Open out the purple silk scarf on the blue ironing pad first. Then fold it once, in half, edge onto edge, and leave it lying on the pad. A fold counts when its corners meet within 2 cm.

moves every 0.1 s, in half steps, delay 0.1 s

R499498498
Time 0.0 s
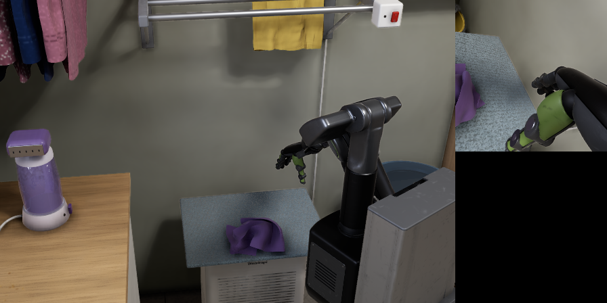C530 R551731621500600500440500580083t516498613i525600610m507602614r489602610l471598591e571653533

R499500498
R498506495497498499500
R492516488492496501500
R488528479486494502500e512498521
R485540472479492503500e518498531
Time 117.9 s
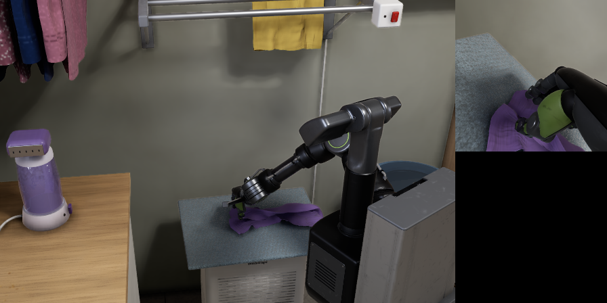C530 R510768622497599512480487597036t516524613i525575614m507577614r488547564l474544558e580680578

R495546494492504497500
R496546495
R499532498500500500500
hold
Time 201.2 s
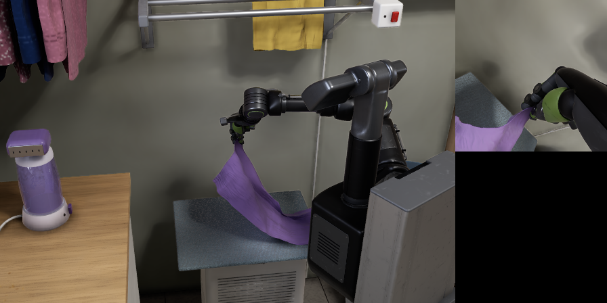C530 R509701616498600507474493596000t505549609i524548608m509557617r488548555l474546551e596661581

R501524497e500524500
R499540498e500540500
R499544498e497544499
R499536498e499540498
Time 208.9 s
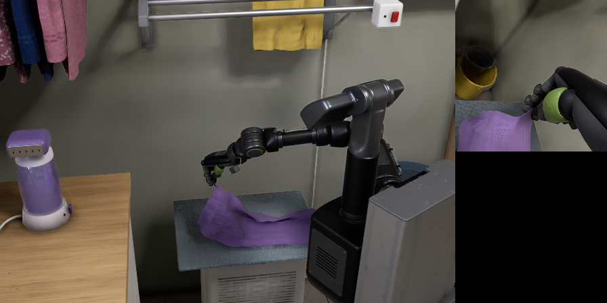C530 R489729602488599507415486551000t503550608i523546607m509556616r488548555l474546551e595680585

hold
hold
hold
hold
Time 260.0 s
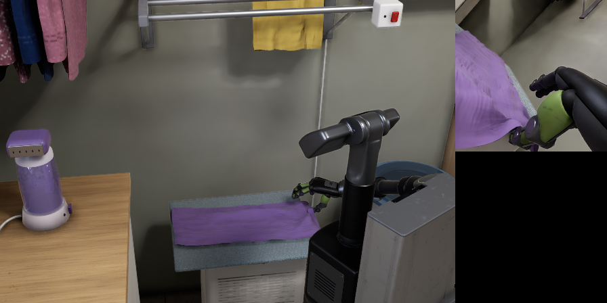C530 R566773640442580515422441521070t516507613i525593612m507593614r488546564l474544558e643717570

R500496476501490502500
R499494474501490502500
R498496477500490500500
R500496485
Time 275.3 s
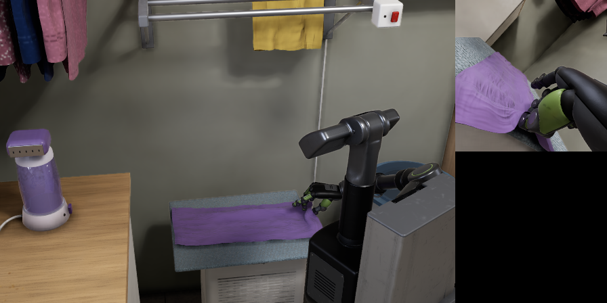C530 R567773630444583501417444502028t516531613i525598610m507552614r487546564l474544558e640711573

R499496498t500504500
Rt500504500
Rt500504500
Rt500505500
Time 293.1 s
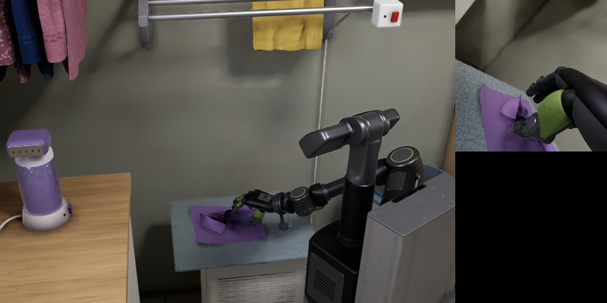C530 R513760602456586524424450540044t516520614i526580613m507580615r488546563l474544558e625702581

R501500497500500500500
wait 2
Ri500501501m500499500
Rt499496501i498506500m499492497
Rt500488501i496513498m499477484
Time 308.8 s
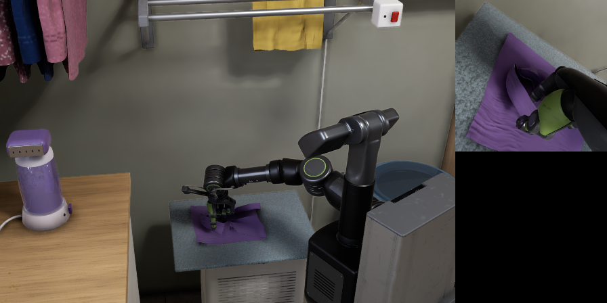C530 R492773613495597478519523595016t516528614i518571613m506550571r488546564l474544558e564706576

R507500490505502498500t500501500i500501500m500500499r500500499l499500500
R507502490505502498500m500500501
R507502490505502498500m500500501r500500501l500500501
R506500493
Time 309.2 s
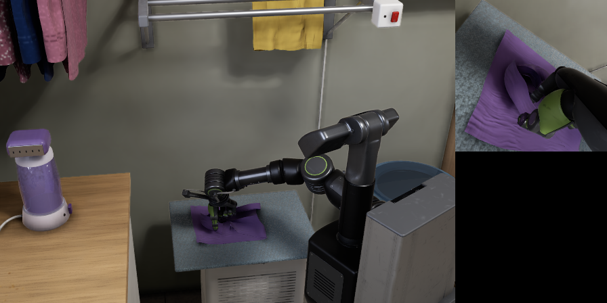C530 R493774611496598481521519596012t516531613i518570613m506550571r488546563l474544558e564705576

hold
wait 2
Rt500503500
R499500498t500505500i500498500
Rt500505500
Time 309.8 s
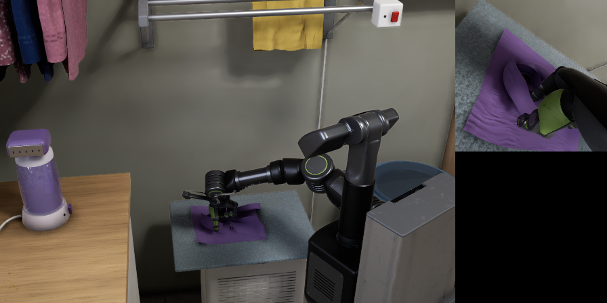C530 R493774611497598482522518596014t516530613i518571613m506550571r488546564l474544558e565704576

R499502498t500505500i500497500
Rt500505500i500496500
Rt500505500i501495500
R502500499t500506500
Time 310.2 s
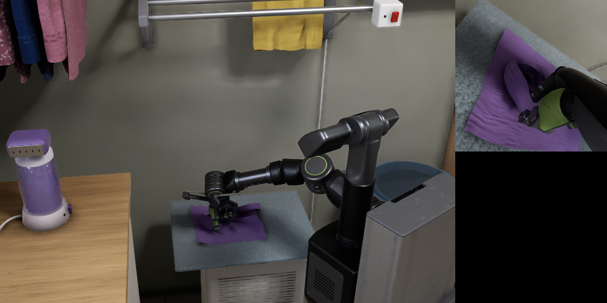C530 R493774611497598482522518596007t516536613i518569613m506550571r488546564l474544558e564704576

Rt500505500i500496500
Rt500505499i500495499
R498496496501502502500t500505499
R493492490503504501500t500506499
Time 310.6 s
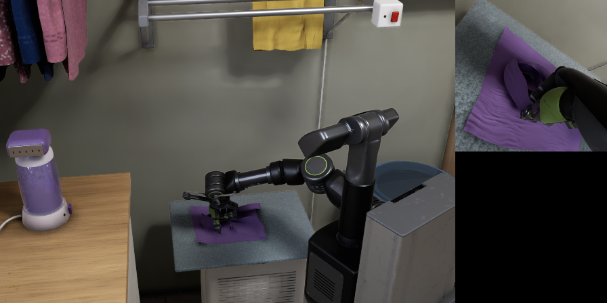C530 R493775611497598482522518596000t516542614i519562612m506550571r488546564l474544558e565704576

R486490482506504499500i500497499
R480488476508506499500i501496499
R479488472508508499500i501497499
R479486472508508499500i500498500
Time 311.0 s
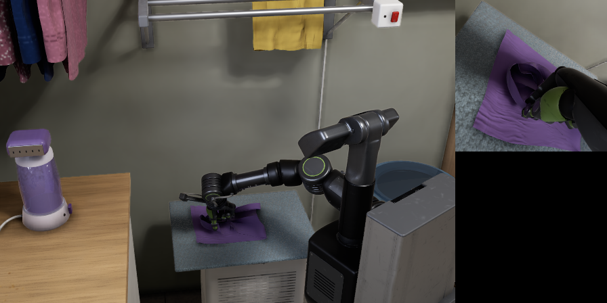C530 R492774609496599485524516596000t516545613i519561612m506550571r488546564l474544558e562704574

R482488475506506499500
R489492485i500499500
R497496493502502499500i500498499
R499498498t501499500i501497499
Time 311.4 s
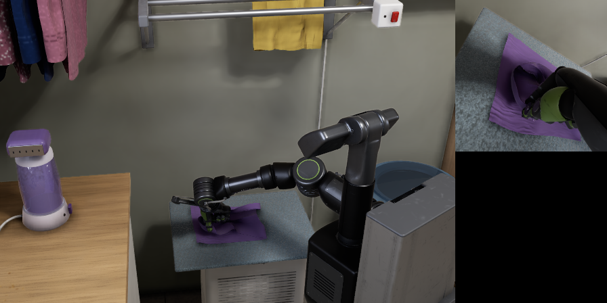C530 R488771604496599490529511595000t515545613i519561612m506550571r488546564l474544558e558704571

hold
Ri500501500
Rt500499500
Rt500498501
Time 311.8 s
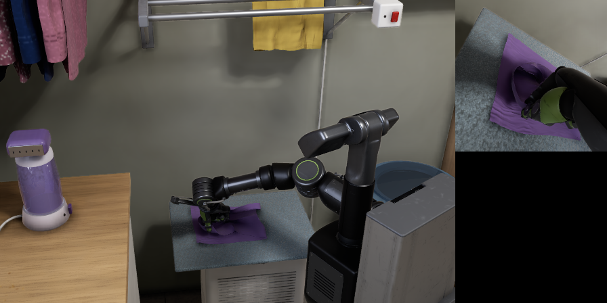C530 R487771604497599490529510595000t516544613i520560611m506550571r488546564l474544558e558704570

Ri499502501
Rt500499500i499507501
Rt502518493i501490498m500500499r500500499l500500499
Rt500502500i499503501
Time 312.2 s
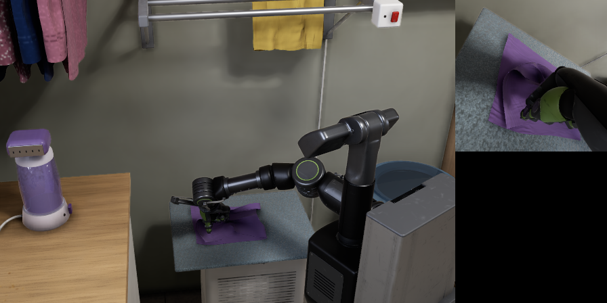C530 R487771604497599490529510595000t516542614i519564612m506550571r488546564l474544558e558704570

Rt500502500i500501500m500500501r499500500l500501500
Ri500501500m500500501r500500501l500500501
Rt500495502i500506501m500500505
Rt499482503i500519501m499501520
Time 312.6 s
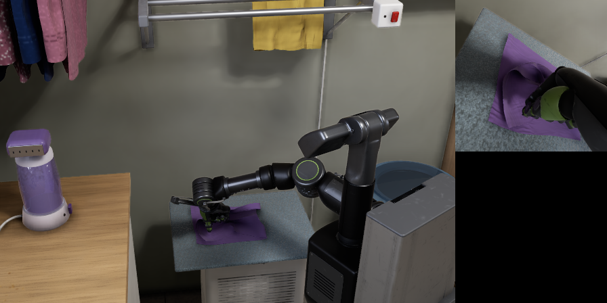C530 R487771604497599490529510595000t516547612i519561612m506550571r488546564l474544558e558704570

Rt500466503i503531499m499520537
Rt500460500i504531497m500543537
Rt501472499i505522497m501545522
Rt501483498i504513497
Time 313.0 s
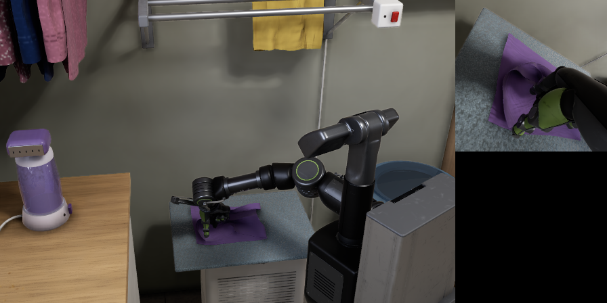C530 R487771604497599490529510595057t516512616i522592612m506578613r488546564l474544558e558704570

Rt500489498m501515499
Rm501508499
Rt500496499
Rm500503500e497488493
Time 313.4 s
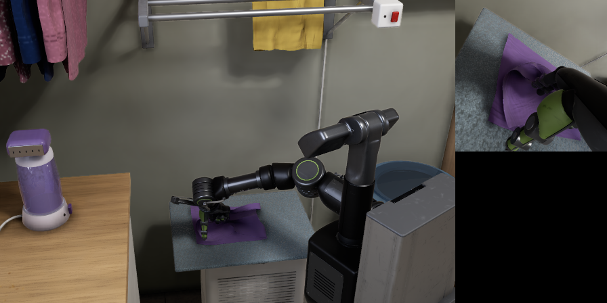C530 R487771604497599490529510595083t516499614i525600610m507600614r488546564l474544558e558704570

Re493476484
Re488472479
Re489472476
Rt500502500i500498501m500497500e489474476
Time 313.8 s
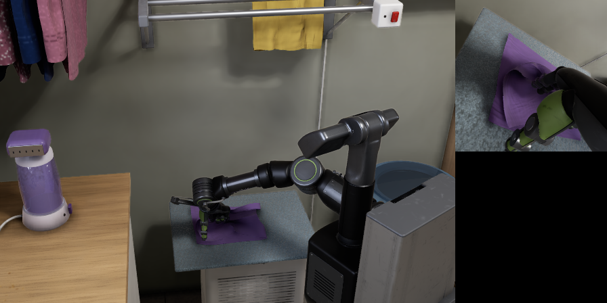C530 R487771604497599490529510595083t516498613i525600610m507603614r488546564l474544558e556700568

R501496497503492501500t500508500i500493502m500492500
R499494498505482502500t500512500i500490503m500488500
R500492500508472503500t500511500i500491502m500488500e519468503
R499492498511466504500t500510500i500491502m500488500
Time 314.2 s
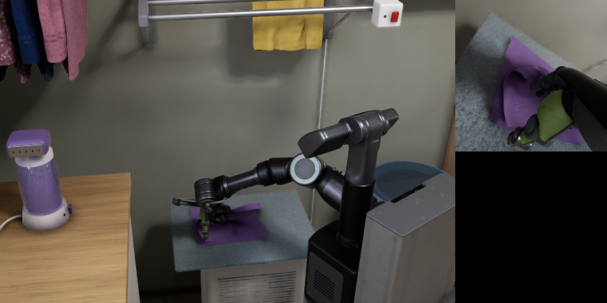C530 R487771604497600492524509597073t517505614i525594612m507595614r488546564l474544558e556695565

R498490496511462504500t500510500i500491502m500488500
R498490496511462504500t500509500i500491501m500488500
R499490498511462504500t500509500i500490501m500495500
R499492498511462504500t500501500i500499500m500499500
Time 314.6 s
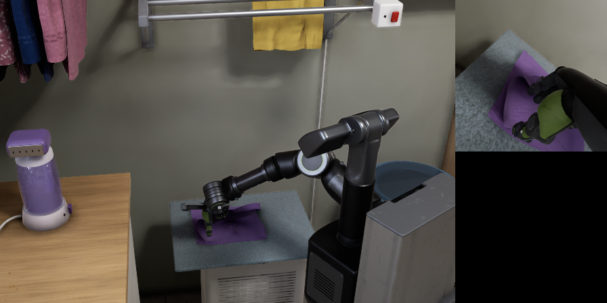C530 R487770604495600498499502600048t517517614i525583614m507580614r488546564l474544558e560689566

R499492498511462504500t500508498i500498500m500494499r500500499l500500499
R499492498511462504500t500501500i500501500m500498500r499500500
R499490498511462504500t500503500i500498500r499500500
R499492498512462503500r500500501
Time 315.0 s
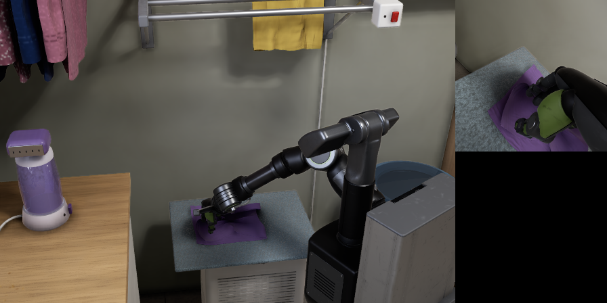C530 R487768604492600504469493595038t517523613i525579614m507575614r488546563l474544558e565684567

R499490498511462504500i500498500r501500500l500500501
R499492498511462504500
R500492500511462506500
R499494498511462506500i500499500
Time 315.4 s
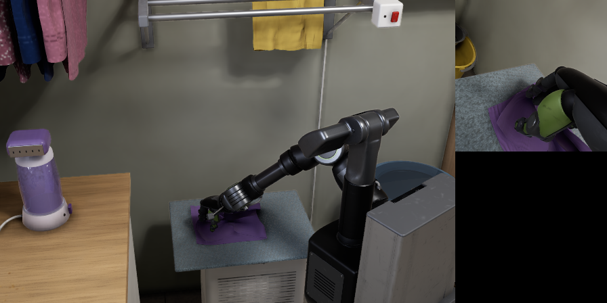C530 R486767604488599509445485582036t517524613i525577614m507576614r488546564l474544558e570681568

R500494500511462504500t500510498m500495499r500500499l500500499
R498494501511464504500t502523493i500493500m500489497r500500498l501500498
R498494501511464504500t500498500i500499500m500501500r499500500l500501500
R497496499510464502500t499491502l500500501
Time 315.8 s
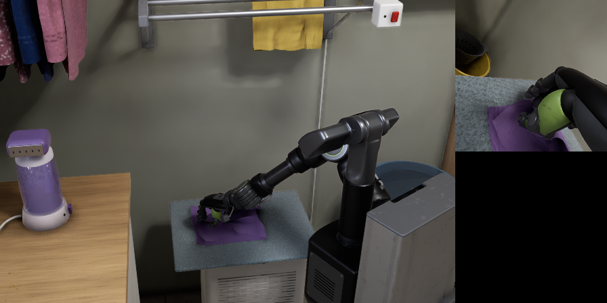C530 R486766604482598513428478566023t517533612i525575614m507571613r488546563l474544557e575680571

R497498499508466499500r500500501l500500501
R496496502506466495500
R496496502505468491500
R496496502504468489500
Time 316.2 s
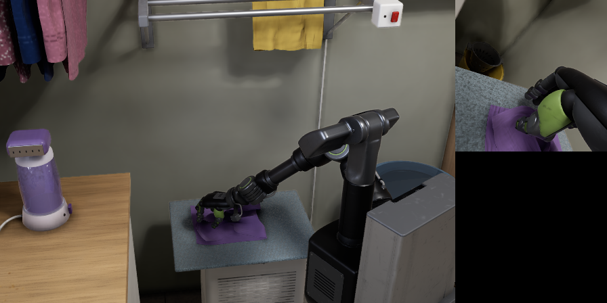C530 R485765605480597513412476542033t516525613i525573614m507576614r488546563l474544558e578682573

R496498500504470489500
R496498500505470491500
R496498500505470491500
R496500502504468489500
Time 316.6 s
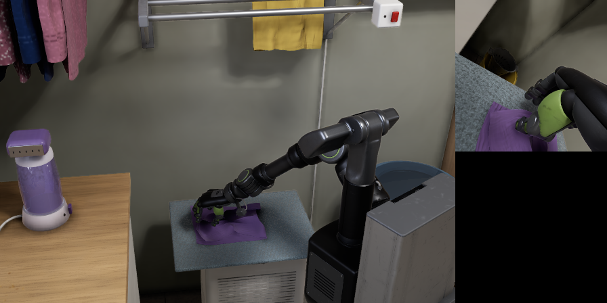C530 R484765605484598512404482521033t516525613i525573614m507576614r488546563l474544558e574680570

R496500502504468489500
R496500500502468490500
R496500500503470492500
R496500500505468491500
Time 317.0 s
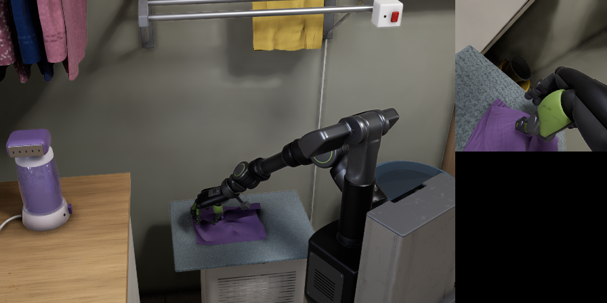C530 R484765605488599511401488498033t516525613i525573614m507576614r488546563l474544558e569681568

R496502500505468491500
R496502500504470489500
R496502502504470489500
R496500500505468491500
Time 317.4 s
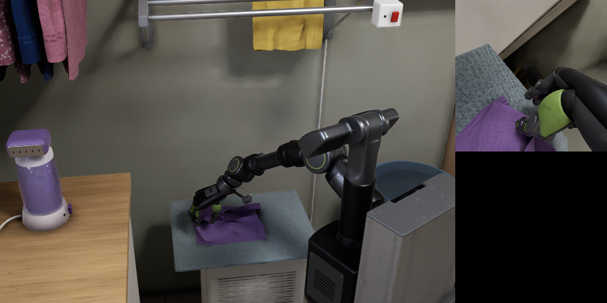C530 R483766605492599512402494479033t516525613i525573614m507576614r488546563l474544558e566686569

R496502500505468491500
R497502499505470491500
R497504499503474492500
R496504500501478493500
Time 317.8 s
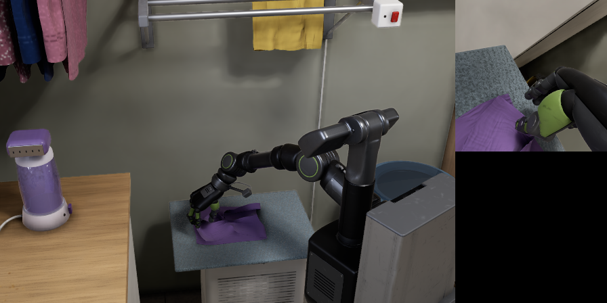C530 R482767606496599514410503456033t516525613i525573614m507576614r488546563l474544558e562692569

R496520500502486495500
R496534500
R497538499
R499534498
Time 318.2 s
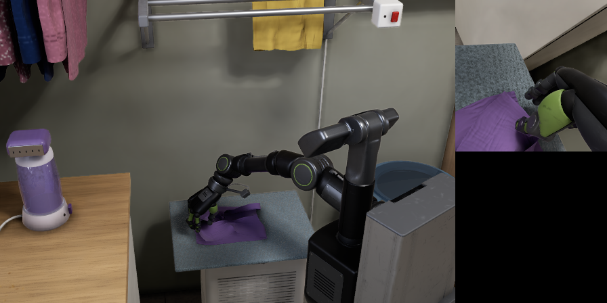C530 R482772606498599514415506448033t516525613i525573614m507576614r488546563l474544558e559699570

R501528497
R499522498
R499512498
hold
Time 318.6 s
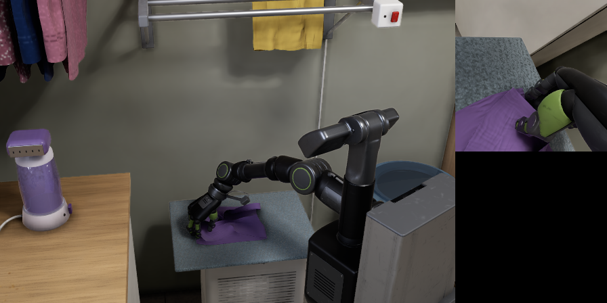C530 R482777606498599514414506449033t516525613i525573614m507576614r488546563l474544558e558703571

hold
hold
R501496502495500502500t500507500i501494500m500496500
R503494503491500504500m500490500
R506496504493500503500i500494499m500490500
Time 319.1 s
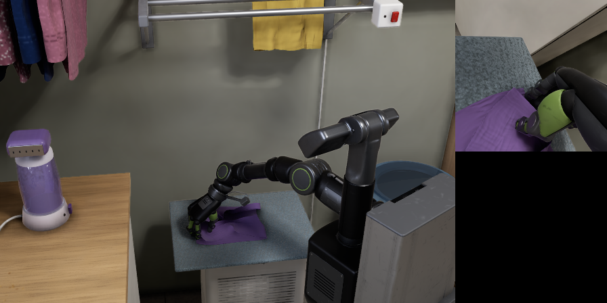C530 R481777606497599513414505448031t516526614i525571614m507575614r488546563l474544558e558704571

R505496502t500506500m500495500
R505498502t501505499i500498500
R505498502t502515495i500494498m500495498r500500499l500500498
R507498501t500503499i500499500m500499500r500500501l500500499
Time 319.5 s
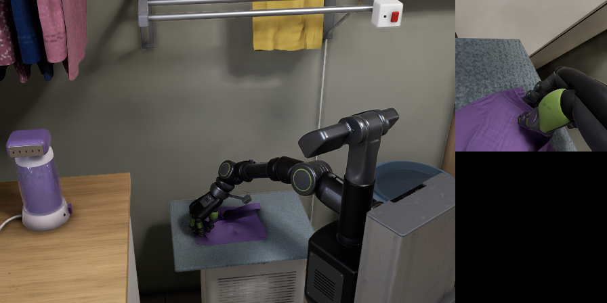C530 R482777607496599510414501448014t516534613i525562613m507566614r488546563l474544558e559705572

R505498502t500498501i500504501l500500501
Rm500501501r500500501l500500501
hold
hold
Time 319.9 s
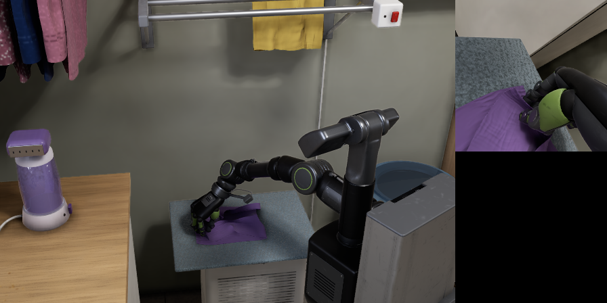C530 R483777607496599510414502448012t517536613i525564613m507565614r488546564l474544558e560705572

hold
R502500499t500501500
R502504499t501510497i500495499m500495498r500500499l500500499
R502504499t500502500i500498500m500498500l499500500
R502504499t500508497i500497499m500496499l500500499
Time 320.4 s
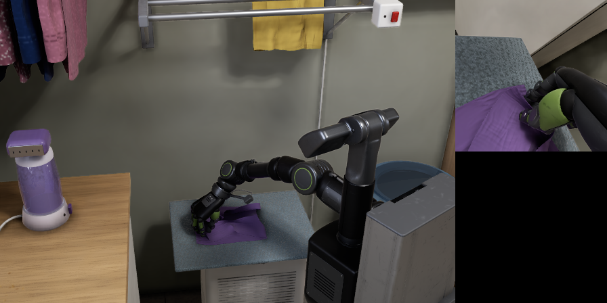C530 R483777607496599510414502448010t517538613i525564613m507564614r488546564l474544558e560705572

R504500498t502518492i499491498m499492497r500500498l500500498
R504500498t500499500i500499500m500499500r500500501l501500500
Rt501505498i500497499m500497499r500500498l500500499
Rr500500498l500500498
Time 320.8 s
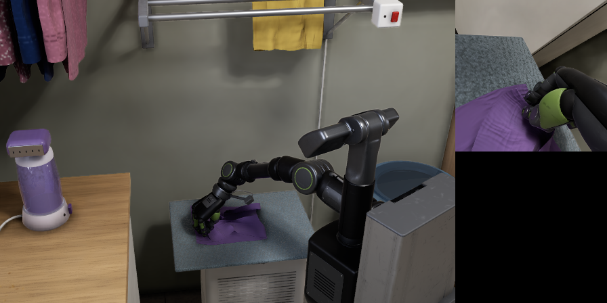C530 R484778608496599510414502448000t517544611i525560612m506560613r488546563l474544557e560705573

Rt501507498i499496499l501500498
Rt501507498m500496499r500500498l501500498
Rt501508497i499494498m499495498r500500498l501500498
Rr500500498
Rt500504499i500495499m500496499r500500498l500500498
Rt500501500i500497499m500497499r500500498
Rt500499501i500498500m500498500r500500498
R499498498497500499500t500499501m500499500r500501499l499501500
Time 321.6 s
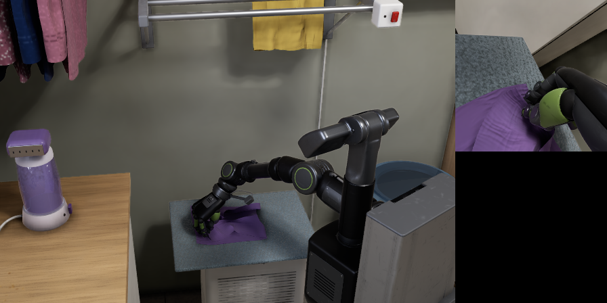C530 R484778608496599510414502448000t517544612i526559612m507560614r488546558l475544552e560705573

R497492497496506500500t500499501r500501501l499501501
R492488497496514500500r500500502l500500502
R489486494498520501500t500499500r500500503l500500503
R485490491498522501500e492476488
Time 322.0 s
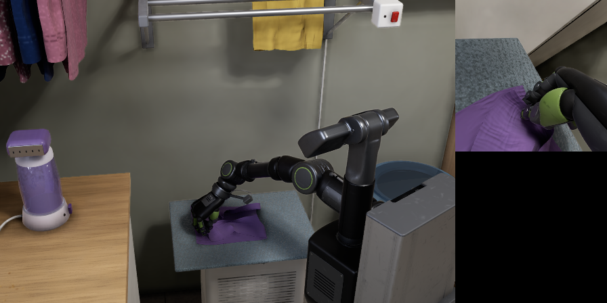C530 R483777607497600508411500454001t516542613i525558612m507560614r488547559l474544553e560704572

R483492492498524501500r500500502l500500502
R481494491497526499500
R480494494500528500500r500499501
R481494491500526500500r500500501l500500501
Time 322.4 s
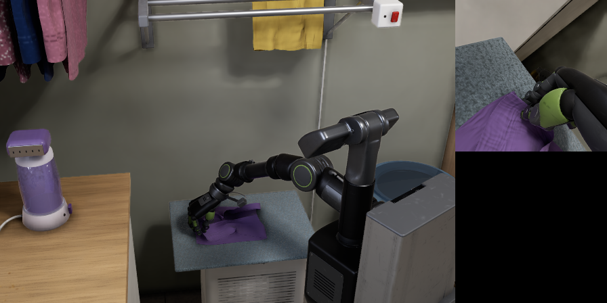C530 R480776606498600507405500468001t516541613i525558612m507560614r488547561l474544556e559700570

R481494493500526500500
R484494494500522500500r500500501
R491496495500514500500
hold
